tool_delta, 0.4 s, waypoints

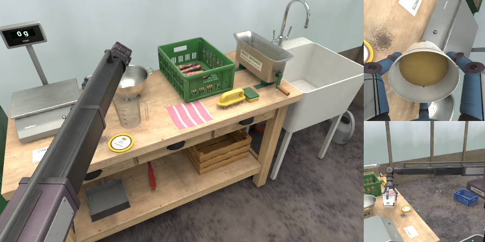R -402 657 961, -59 80 5, -33 -29 90, 99, tips 0 -59 147, 50 28 147, -49 26 147. Camera 1720, -2 65 76, 100 3 0

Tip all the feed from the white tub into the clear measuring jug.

R491509461489517499485t500510500i484491499m519493498
